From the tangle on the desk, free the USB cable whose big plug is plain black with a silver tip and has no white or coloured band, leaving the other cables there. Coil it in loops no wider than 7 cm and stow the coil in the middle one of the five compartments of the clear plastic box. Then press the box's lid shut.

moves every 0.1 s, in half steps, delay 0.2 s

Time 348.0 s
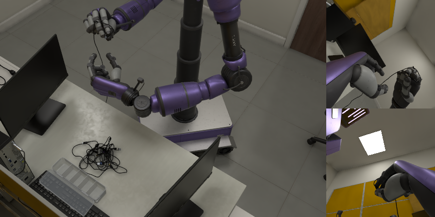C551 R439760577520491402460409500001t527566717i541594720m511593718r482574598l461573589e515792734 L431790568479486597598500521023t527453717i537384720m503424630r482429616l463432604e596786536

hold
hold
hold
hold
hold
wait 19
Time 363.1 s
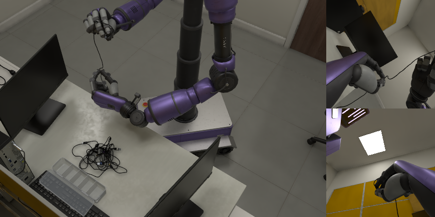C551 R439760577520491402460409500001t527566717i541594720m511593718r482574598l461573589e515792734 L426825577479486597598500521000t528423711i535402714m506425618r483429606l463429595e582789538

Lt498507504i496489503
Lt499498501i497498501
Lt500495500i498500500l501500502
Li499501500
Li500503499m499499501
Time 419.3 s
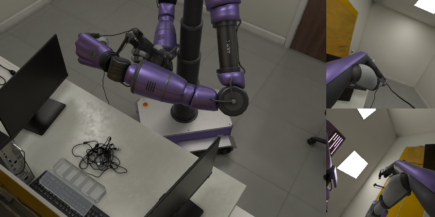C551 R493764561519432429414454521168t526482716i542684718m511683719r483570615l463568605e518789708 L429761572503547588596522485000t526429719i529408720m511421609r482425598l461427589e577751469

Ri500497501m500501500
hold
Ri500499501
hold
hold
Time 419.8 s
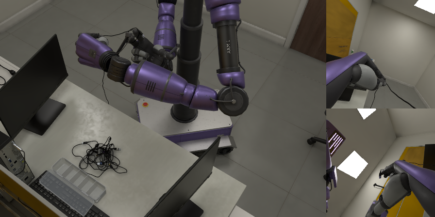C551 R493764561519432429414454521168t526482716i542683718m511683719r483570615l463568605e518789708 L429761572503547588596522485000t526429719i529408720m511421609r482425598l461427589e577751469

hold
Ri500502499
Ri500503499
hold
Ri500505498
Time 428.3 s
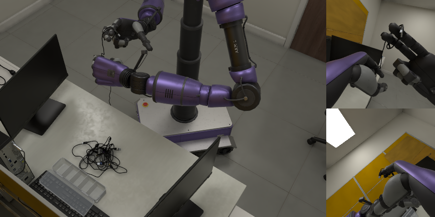C551 R467764570518485403410457490168t526482716i542682718m511683720r483570615l463568605e510789758 L434804579485553583597522503011t526446718i533393719m505423631r483429616l463431604e596763487

Lt500495500i501500501m498500499
hold
Lt500495500i500500501
Lt500495500i500503500
Lt500496500
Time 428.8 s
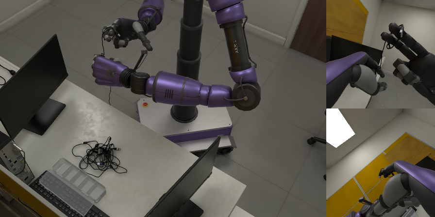C551 R467764570518485403410457490168t526482716i542682718m511683720r483570615l463568605e510789758 L434804579485553583597522503006t526441718i535394720m504424630r483429616l463431604e596763487

Lt500496500i500504500
Lt500496500i500504500
Lt500496500i500504500
Lt500496500i500504500
Lt500496500i500504500
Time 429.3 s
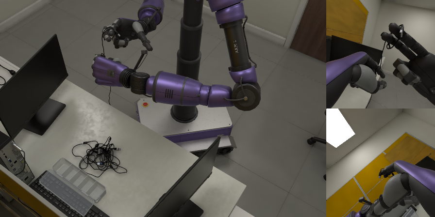C551 R467764570518485403410457490168t526482716i542682718m511683720r483570615l463568605e510789758 L434804579485553583597522503000t527434718i536399720m503424630r483429616l463431604e596763487

Lt500496500i500504500
Lt500496500i500504500
Lt500496500i499504500m501500500
Lt499496500i497505500m503500500
Lt500496500i497505500m503500500
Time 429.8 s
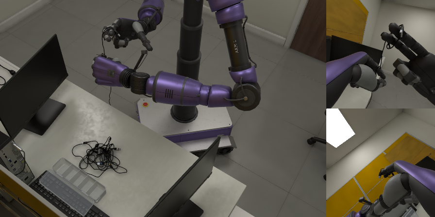C551 R467764570518485403410457490168t526482716i542682718m511683720r483570615l463568605e510789758 L434804579485553583597522503000t527428718i536405720m503424630r483429616l463431604e596763487

Lt500496500i497506499m503500500
Lt501497499i498505498m503500500
Lt502488496i500513496m502500497r500500497l500500498
Lt503478492i502522492m502501494r500500495l501500495
Lt504470489i502531488r500500495l501499495
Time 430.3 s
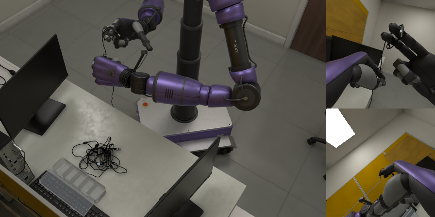C551 R467764570518485403410457490168t526482716i542682718m511683720r483570615l463568605e510789758 L434804579485553583597522503000t525428718i532407721m508424629r483429615l463431604e596763487

Lm501500494r500500495l501499496
Lm501500494r500499495l501499496
Lm501500495r500499495l501499496
Lm501500495r500499495l501499496
Lm501500495r499499495l500499496
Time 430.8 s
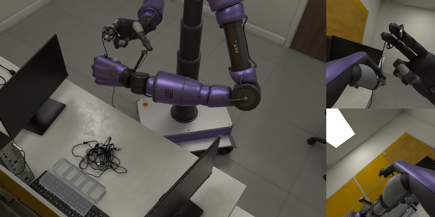C551 R467764570518485403410457490168t526482716i542682718m511683720r483570615l463568605e510789758 L434804579485553583597522503000t526427718i536410720m510424619r483429607l463430596e596763487

Lm501500495r499499495l500499496
Lm501499495r499499495l500499496
Lr500498497l500499497
Lm500498497r500498498l500498498
Lm500498498r500497498l500499499
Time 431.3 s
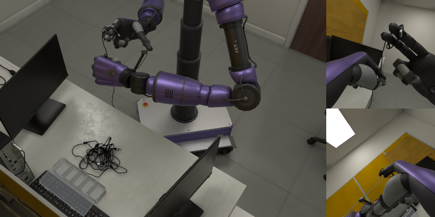C551 R467764570518485403410457490168t526482716i542682718m511683720r483570615l463568605e510789758 L434804579485553583597522503000t526427718i536410720m512423611r483427599l462428590e596763487

hold
Lr499498499
hold
hold
hold
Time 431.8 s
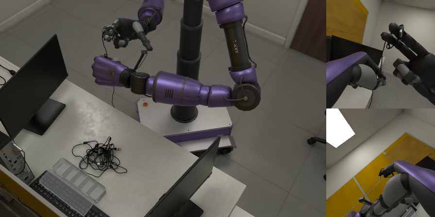C551 R467764570518485403410457490168t526482716i542682718m511683720r483570615l463568605e510789758 L434804579485553583597522503000t526427718i536410720m512421610r482425598l461427589e596763487

hold
hold
hold
hold
hold
hold
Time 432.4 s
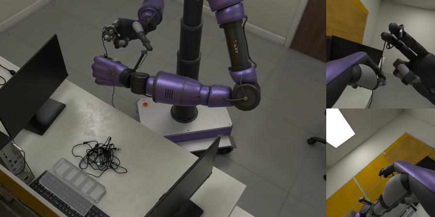C551 R467764570518485403410457490168t526482716i542682718m511683720r483570615l463568605e510789758 L434804579485553583597522503000t526427718i536410720m512421610r482425598l461427589e596763487

hold
hold
hold
hold
hold
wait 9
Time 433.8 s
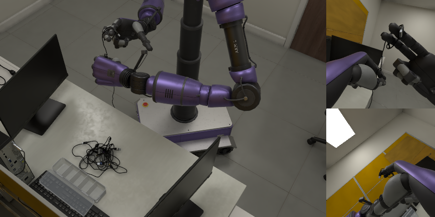C551 R467764570518485403410457490168t526482716i542682718m511683720r483570615l463568605e510789758 L434804579485553583597522503000t526427718i536410720m512421610r482425598l461427589e596763487

hold
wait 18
R491496500499504503500 L509500500498496497500
R478492506499508507500 L517500497497492495500
R468494516502512515500 L527500494493488492500
R462500526505516520500 L533500493492486491500
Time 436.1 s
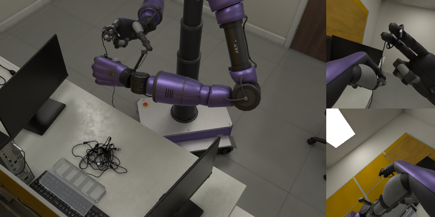C551 R465764570516484403411456492168t526482716i542682718m511683720r483570615l463568605e511790757 L435804579485554583598521505000t526427718i536410720m512421610r482425598l461427589e598761486

R460508536506516524500m500500499 L533498493491488491500
R464512543509516525500 L533502493489490492500
R462514547511516524500 L532504491491490491500i498528488
R464516546513514523500 L534506490494490490500
R458520540513512520500 L536510487498492488500
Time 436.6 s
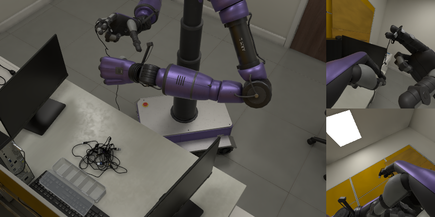C551 R453766578505493400421438500168t526482716i542682718m511682719r483570615l463568605e511788764 L442805576480562576598514515000t526427718i536410720m512421610r482425598l461427589e611760492

R451522532515514519500 L537512484502492487500i490520491
R442528514516514516500i499500500m500503500 L535516480508492486500i491514493
R441538496518514511500 L535516480515492485500i494517492
R442544482514514508500m500507499 L535518480519494485500t515484494i502520491
R446548473514514508500m500510498 L529518479518494488500
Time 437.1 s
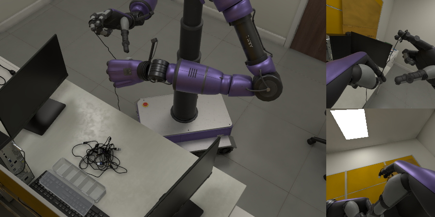C551 R438776585493510401433425497168t526482716i541683718m511677720r483570615l463568605e509787769 L451807571480562576597500526000t512415713i531417718m511421609r482425598l461427589e621758497

R449548467513512511500m500512498 L526518481517498490500
R452550463511510512500i501500500m499514498 L523516485517500490500
R452552460511510512500i501499500m499515497 L521516484515500489500t515484495
R454554459512508514500i501497501m498516497 L521516484513502490500e468492463
R453552462512506514500i500496501m497517496 L522514486511502491500e465492462
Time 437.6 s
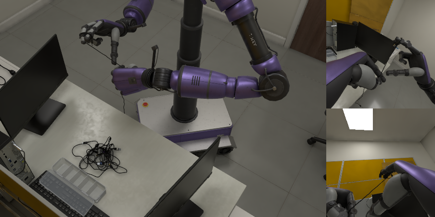C551 R425790577484519403440420494168t526482716i541683718m512677721r483570615l463568605e504788756 L456809568483552584595487527000t513414712i533418717m511421609r482425598l461427589e622751490

R450554464512506514500i500494502m496518496 L517512486511502491500e466496471
R448554465513504516500i500494502m496518496 L516512488509504492500
R446554468514504517500i500493502m495518496 L515512489506506494500
R441558476516502516500m493518496 L515512489503508494500
R441558485516500516500i500495501m492518496 L516510491501508493500
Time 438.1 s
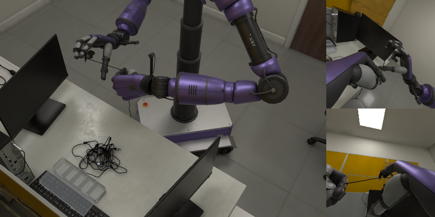C551 R413808566476525406458410487168t526482716i541676720m515680720r483570615l463568605e492786742 L458811565491545589595476522000t513414712i533417718m511421609r482425598l461427589e617747482

R443550497516500512500i500495501m491518496 L512508493497508495500
R451542507516500507500i499493502m490517496 L511506496496508497500
R461528513513502502500i499491503m489517496 L513504499496506500500
R470518512510502497500m488516496 L516504500
R479508507m487516496
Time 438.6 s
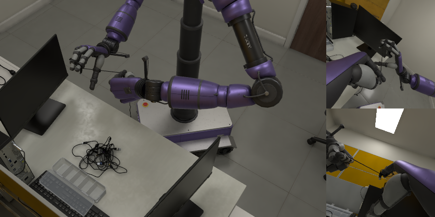C551 R403822565472530409477406476168t526482716i542678720m515683719r483570615l463568605e480782734 L458812563501546589595471514000t513413712i533416718m511420609r482425598l461427589e609745475

Ri499488503m487516496 L515502503499498503500
Rm489515496
Ri502490502
Rm490514496 L510500501
Ri503490502
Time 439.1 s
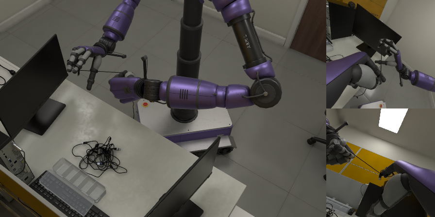C551 R401823565472532410476406474168t526482716i538677720m511684719r483570615l463568605e479782735 L459812562502547588595471514000t513414712i533417718m511420609r482425598l461427589e610745475

Ri504490503
R495500503i504488503m491513496
Ri504487503
Ri503486504
Ri503483505m492513497
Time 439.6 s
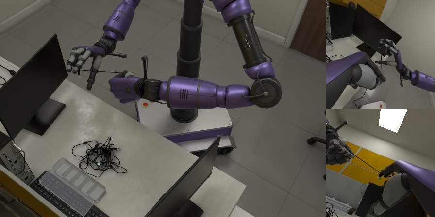C551 R401823566472532410476406474168t526482716i540677720m510684719r483570615l463568605e479782735 L459812562501547588595471514000t513414712i533417718m511420609r482425598l461427589e610745475

Ri504487503
Ri504487503
Ri504492502
Ri504495501m490519495
Ri505498500m490520495
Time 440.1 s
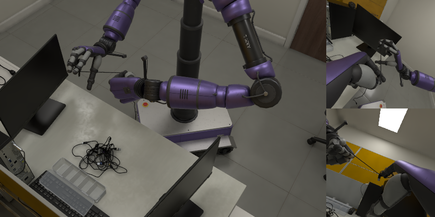C551 R401823566472532410476407474167t526482716i540672722m512679720r483570615l463568605e479782735 L459812562501547588595471514000t513414712i533417718m511420609r482425598l461427589e610745475

Ri505499500
Ri505501500m490521494
Ri505502499m490521494
Ri504501500m490520495
Rm490517495
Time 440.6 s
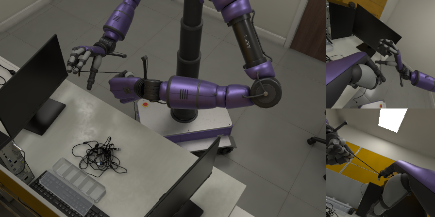C551 R401823566472532410476407474168t526482716i542680719m511684719r483570615l463568605e479782735 L459812562501547588595471514000t513414712i533417718m511420609r482425598l461427589e610745475

Ri504498501
Ri503496501m490513496
hold
Rm490509497
Ri502493502m490507498
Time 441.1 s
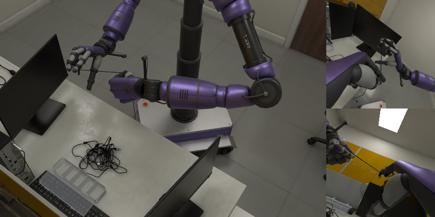C551 R401823566472532410476406474168t526482716i543685718m511689718r483570615l463568605e479782735 L459812562501547588595471514000t513414712i533417718m511420609r482425598l461427589e610745475

Ri502492502m491506498
Rm491505499
Ri501493502m492505499
Ri501490503m492505499
Ri500488504m493505499
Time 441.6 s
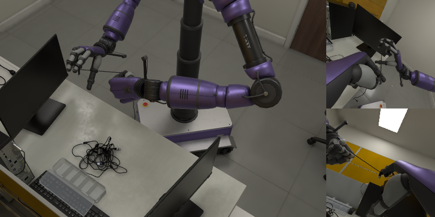C551 R401823566472532410476406474168t526482716i543682718m510686719r483570615l463568605e479782735 L459812562501547588595471514000t513414712i533417718m511420609r482425598l461427589e610745475

Ri500487504
Ri500488503m493506498
Ri501489503
Ri501490502m494508498
Rm494509498
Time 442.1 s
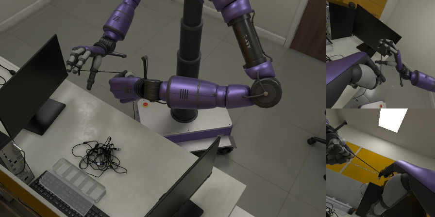C551 R401823566472532410476407474168t526482716i541675720m510682720r483570615l463568605e479782735 L459812562501547588595471514000t513414712i533417718m511420609r482425598l461427589e610745475

Ri501488503m494510498
Ri501487504
Ri501490503m494511498
Ri501491502m494512497
Ri501493501m494513497
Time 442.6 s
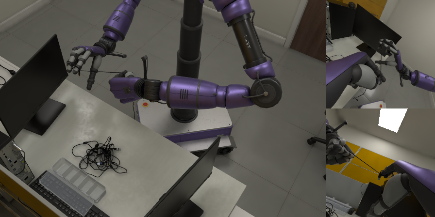C551 R401823566472532410476407474168t526482716i541673721m511680720r483570615l463568605e479782735 L459812562501547588595471514000t513414712i533417718m511420609r482425598l461427589e610745475

Ri501494501m494514497
Rm494514497
Ri501491503m494513497
hold
R496502505500502496500i501492502 L508500502499500503500
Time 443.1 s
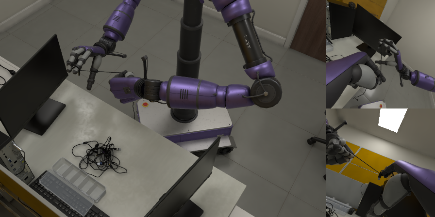C551 R401823566472532410476407474168t526482716i541675721m511683720r483570615l463568605e479782735 L459812562501547588595471514000t513414712i533417718m511420609r482425598l461427589e610745475

R493510513501502497500i501493501m494512496e478490489 L507500501497502502500
R494520526504502500500i501495501e478490498 L505500502492504502500
R491530542508502502500i501494502e483492510 L501500502488506502500
R495536556510502506500i501490503 L497500504481508504500
R498540565511500508500i501491502 L496502505476510506500
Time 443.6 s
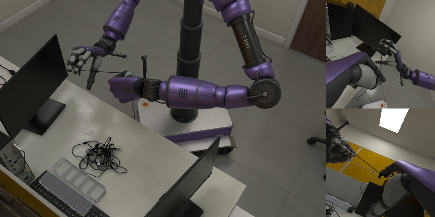C551 R400826569470534411478407472168t526482716i541677720m511685719r483570615l463568605e478781739 L459813562504550586595472513000t513414712i533418718m511420609r482425598l461427589e607744473

R502540570511498508500m494509498 L492502507471512509500
R505538566511498508500 L491502508470512508500
R512540562512498505500i502490503 L488500507471512509500
R520540556510496501500i502487504m495507499 L486500508470512512500
R528542553508496498500i502488503 L486502508470512512500
